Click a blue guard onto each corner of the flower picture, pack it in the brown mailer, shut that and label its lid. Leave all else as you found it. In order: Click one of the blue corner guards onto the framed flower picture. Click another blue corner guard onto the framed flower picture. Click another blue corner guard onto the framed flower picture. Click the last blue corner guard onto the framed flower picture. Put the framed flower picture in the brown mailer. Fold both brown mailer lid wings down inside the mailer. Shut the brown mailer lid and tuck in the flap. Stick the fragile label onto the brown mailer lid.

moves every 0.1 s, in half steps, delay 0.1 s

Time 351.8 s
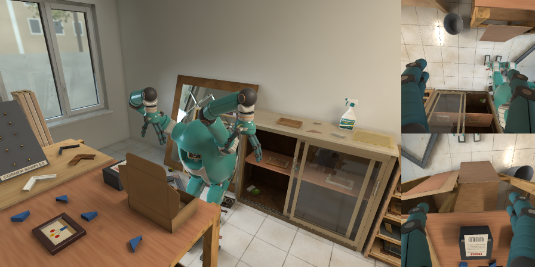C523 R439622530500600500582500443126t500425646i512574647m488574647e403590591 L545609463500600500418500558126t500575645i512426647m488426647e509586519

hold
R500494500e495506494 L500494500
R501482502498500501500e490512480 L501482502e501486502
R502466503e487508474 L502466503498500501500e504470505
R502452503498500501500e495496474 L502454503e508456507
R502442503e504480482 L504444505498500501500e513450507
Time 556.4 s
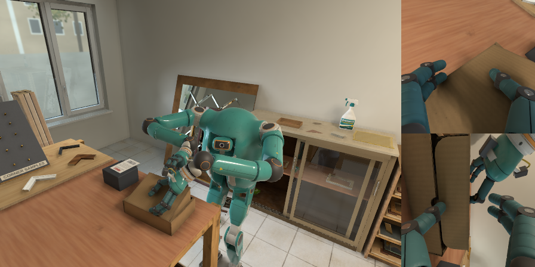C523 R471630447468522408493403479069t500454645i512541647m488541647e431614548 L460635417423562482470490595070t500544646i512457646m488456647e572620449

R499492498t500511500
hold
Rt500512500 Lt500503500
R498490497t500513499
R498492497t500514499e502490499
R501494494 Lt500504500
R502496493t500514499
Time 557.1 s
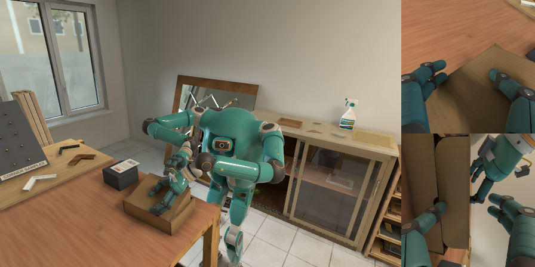C523 R471631447468523408493403478068t500455645i512541647m488541647e431613548 L460635417422559481470492595069t500543645i512457646m488457647e574622448

R504498492t500514499 Lt500504501
R503498495 L503528500494502492500
R506496498t500513499 Lt500505501
R507496502 L502528503492502493500
R511494507
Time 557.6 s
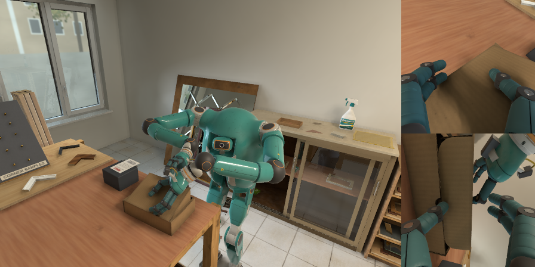C523 R472632447468523408494403478064t500459646i512541647m488541647e431614547 L460635417422559480470493595070t500544646i512457646m488457647e574622448

R513492513t500510499 L502528503493502495500
R517490522 L501528504491502495500
R513498523t500497500 L501514504
R507502512t500491501
Rt500490501
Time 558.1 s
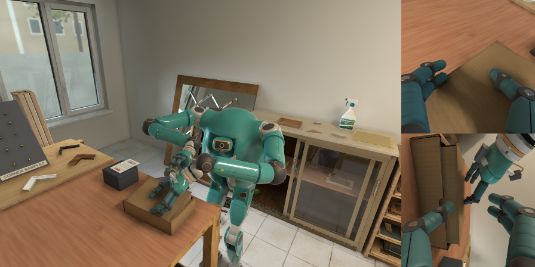C523 R475631451468521408494402480055t500468645i512541647m488541647e431615547 L460637417422558478471497596071t500545646i512457646m488457646e575623448

R500502500 Lt500502500
hold
R499496508t500510500i500492500m500492500 L500514503497502500500t500498500i500503500m500503500
R499488521t500512500i500488500m500488500 L500514503496502501500t500494499i500505500m500505500
R492478532506498498500t500512500i500488500m500488500e484472522 L502516503491500502500t500493499i500506500m500506500
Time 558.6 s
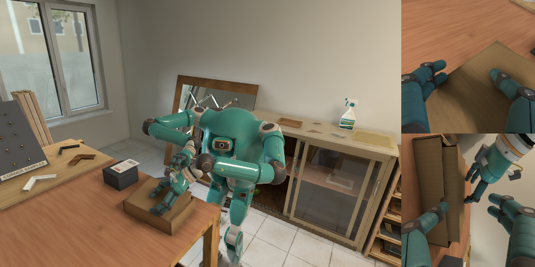C523 R475631452468521408494402480062t500460646i512540647m488540647e431615548 L460637417422558478471498596071t500545646i512457646m488457646e575623448

R478468533515496496500t500512500i500487500m500488500e475454540 L502516503488500504500i500503500m500505500
R466464532519496495500t500506500i500494500m500493500e472448552 L504518502485500507500i500503500m500505500
R462462530521496494500t500506500i500494500m500494500e473448557 L504518502483500508500t500498500i500501500m500504500
R462464530522494493500t500502499i500498499m500498499e474450558 L504520499482500506500t500500501i500497500m500499500
R462464530521494494500t500508497i500494498m500494498e480454559 L504520499484500505500t500498500i500501500m500503500
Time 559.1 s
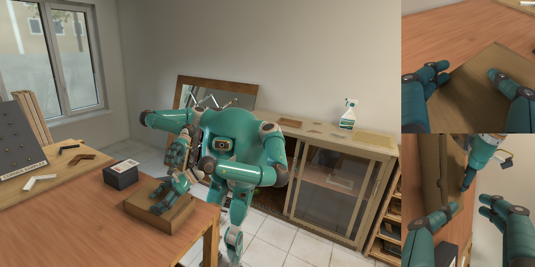C523 R469622461472533410491406468032t500476646i512525647m488525647e425604558 L460638418418550472471506595062t500541645i512463646m488460647e579627448

R470472523516496495500t500501500i500497500m500497500e487464545 L503518500487500506500t500501500i500496500m500498500
R486486511t500506498i500495499m500496499 L503516500489498506500t500498500i500502500m500502500
Rt500510497i500492498m500492498 L503516498491498505500
R500500497t500498501i500500501m500500501 L503514498493500501500t500499500
Ri500502501m500502501 Li500501500
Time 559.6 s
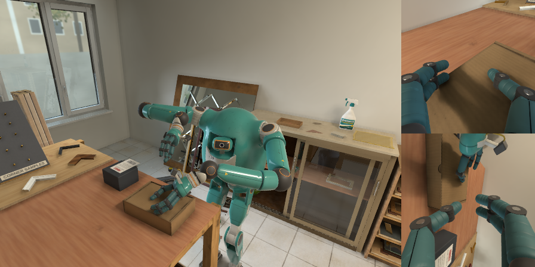C523 R464617466476544414489410457015t500485643i512517645m488517645e422596568 L461639419414539466470515594062t500541645i512462646m488461647e583632448

Lt500502500i500495500m500496500
L502516496498500497500t500504500m500495500
Li500495500
Ri500501500 Lt500505501
hold
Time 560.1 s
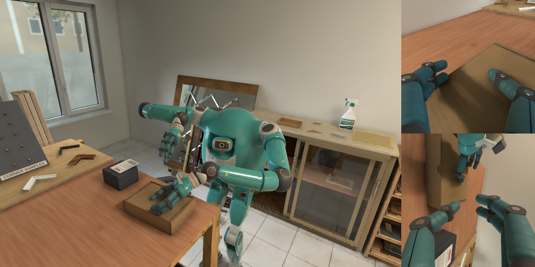C523 R464617466476544414489410457025t500478646i512520647m488521646e422596567 L461639419414539466470516594067t500542645i512458646m488458647e583632448

hold
R499502498 Lt500505501
hold
R499502498 L500516500
Lt500505500
hold
R495502507502500499500 L500512500t500499500i500504500m500504500
R478506540511508489500 L501486504496498495500t500489500i500512500m500512500
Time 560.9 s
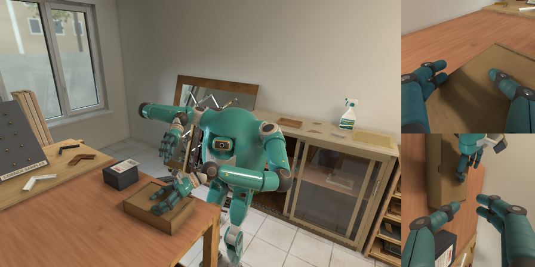C523 R464617466476544414489410457026t500478646i512521647m488521646e422597567 L461639419414539466470515594068t500543646i512458646m488457647e583632448

R459510581523518477500 L501458517494498492500i500512500m500512500
R451510602526522472500 L504442560480496485500t500488500i500512500m500512500e488456494
R452512607527524473500 L508452601468492472500t500488499i500512500m500512500e470448498
R452516604529526475500 L506468615458488462500t500498499i500501500m500501500e440442504
R451514600530528477500 L500476607450486456500t500494498i500503499m500504499e411432516
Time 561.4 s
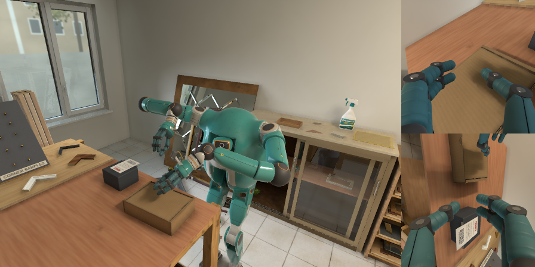C523 R452620492474568431460428444026t500478646i512521647m488521646e418591589 L462628436425546452470540586036t500527645i512474646m488474647e576621448

R451514600528530478500 L494488583446484448500t500495500i500505500m500505500
R451514600528530481500 L494498563444484445500t500496500i500504500m500505500
R451518602529532482500 L499514557446484444500t500497501i500504501m500504501
R452514601528532483500 L505522562448484444500i500501500m500501500e399456559
R452514601529534485500 L520526581452484446500t500496499i500503499m500503499e402458569
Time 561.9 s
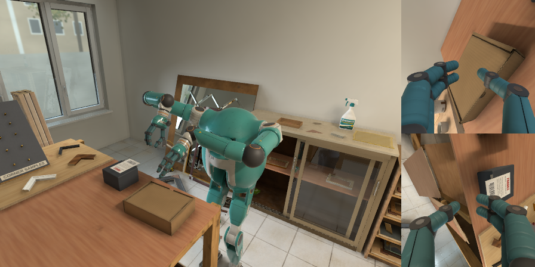C523 R440624517472585456435450443026t500478646i512521647m488521646e420588606 L462628453454544423489583555029t500523645i512477647m488477647e554608456

R454514594527532489500 L530528591459484451500t500499500i500502500e410452576
R472510558518520494500 L523520561474490470500t500496499i500504499m500504499e444464554
R490504520 L509508521t500500501i500500501m500500501e479484522
L502502499502498499500t500501501m500499501
L502504496
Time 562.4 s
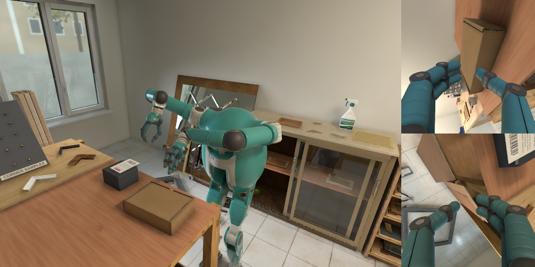C523 R432626534473593475422463449026t500478646i512521647m488521646e423587618 L467632468472533410510594532023t500520645i512480646m488480646e536599470

hold
hold
hold
R500502500 L499502498
hold
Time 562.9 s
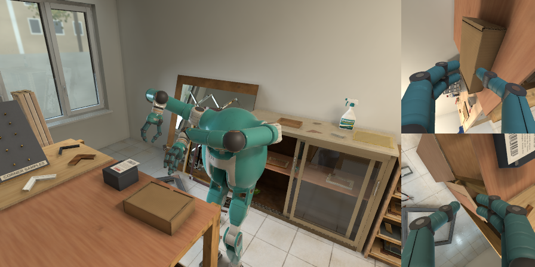C523 R432626534472593475423463449026t500478646i512521647m488521646e423587618 L467632467473534410510594533026t500522646i512479647m488479647e536599470

L498502501
hold
hold
B500499496
B501495483
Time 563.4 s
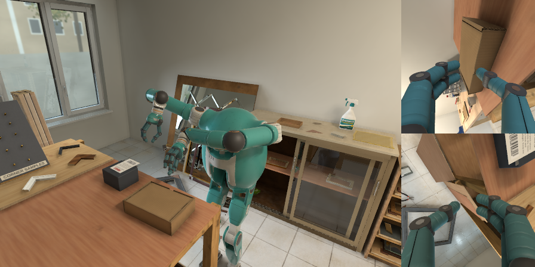C523 R432626534472593475423463449026t500478646i512521647m488521646e423587618 L467632467473534410510594533026t500522646i512479647m488479647e536599470

B501490466
B501485451
B502482440
B502481435
B502482436
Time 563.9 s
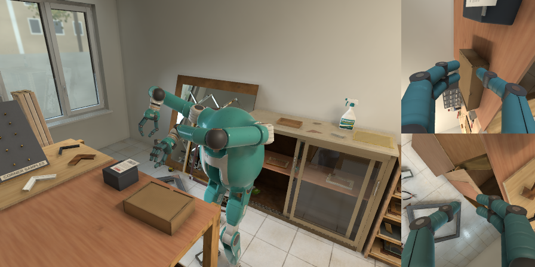C523 R422626557469593479415463462026t500478646i512521647m488521646e426587637 L446632486458534416515594531026t500522646i512479647m488479647e518599475

B501484443
B501487455
B501491472
B500497489
hold
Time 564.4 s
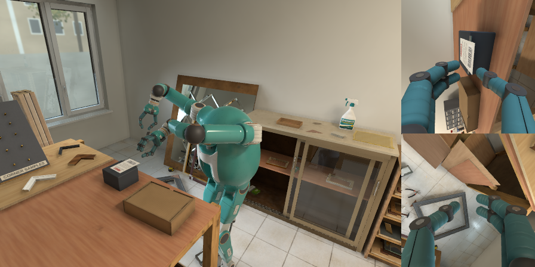C523 R416627582466593485410463477026t500478646i512521647m488521646e435587664 L428632508445534424520594528026t500522646i512479647m488479647e494599487

hold
hold
hold
hold
hold
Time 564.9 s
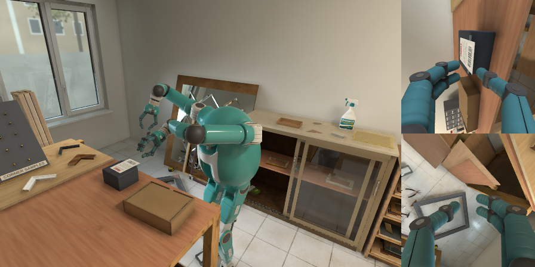C523 R417627581466593485410463476026t500478646i512521647m488521646e435587664 L428632507445534424520594528026t500522646i512479647m488479647e495599487

L502500499
hold
hold
R499502498492520496500 L496498501
R500502497485538494500 L492496503e497486510
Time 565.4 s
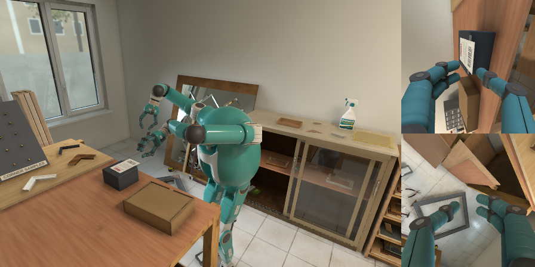C523 R417627581466593485410463478026t500478646i512521647m488521646e435587664 L429632507445534424520594528026t500522646i512479647m488479647e495599487

R499502498488528494500 Le499484511
R500500500496510498500
hold
L500502500500498500500
hold
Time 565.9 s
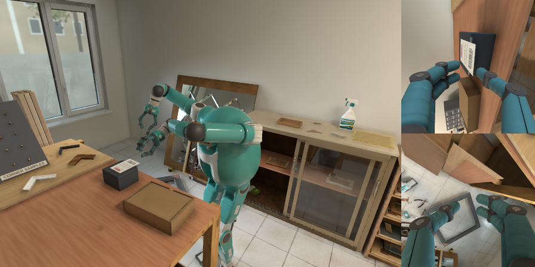C523 R417627581466593485406465496026t500478646i512521647m488521646e435587664 L428632508445534424520594528026t500522646i512479647m488479647e494597488

hold
L500498500
hold
L499498498
L499498498
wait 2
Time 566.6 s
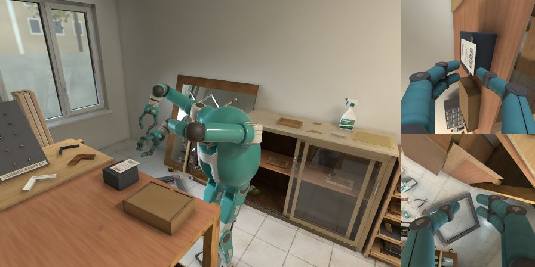C523 R417627581466593485406465496026t500478646i512521647m488521646e435587664 L427631507446534423520594528026t500522646i512479647m488479647e494597489

R502500499
hold
L496512495494500505500
L489534486483500514500e491504515
L483542478478502514500e489498521
L479530476483502511500e492490519
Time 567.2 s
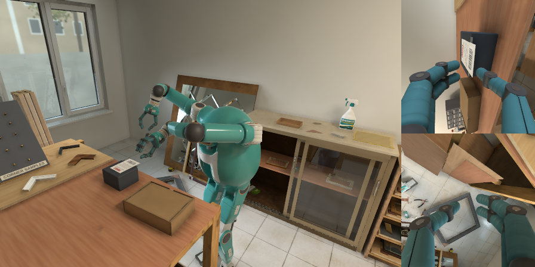C523 R417627580466593485406465496026t500478646i512521647m488521646e435587663 L426635506445527421516596523026t500522646i512479647m488479647e493598490

L479516473491500507500e499490511
R500500500 L481508472e502496499
L484502477e504498492
hold
hold
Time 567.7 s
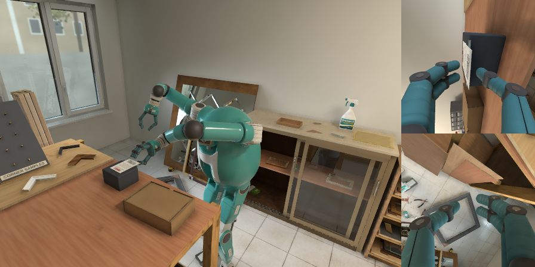C523 R417627581466593485406465496026t500478646i512521647m488521646e435587663 L421639499443517420510599514026t500522646i512479647m488479647e493596492

hold
Lt500494500i500506500m500505500
hold
Lt500494500i500506500m500505500
Lt500494500i500506500m500505500
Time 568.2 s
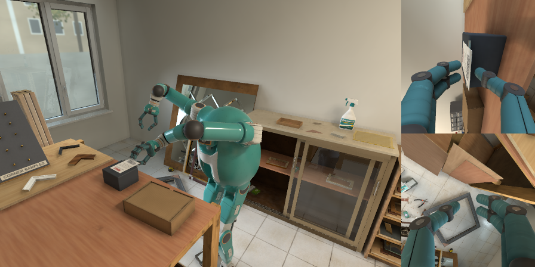C523 R417627581466593485406465496026t500478646i512521647m488521646e435587663 L421639499443517420510598514019t500518646i512482647m488482647e493596492

Lt500494500i500506500m500505500
Lt500494500i500506500m500505500
Lt500494500i500506500m500506500
Lt500494500i500506500m500506500
Li500506500m500506500
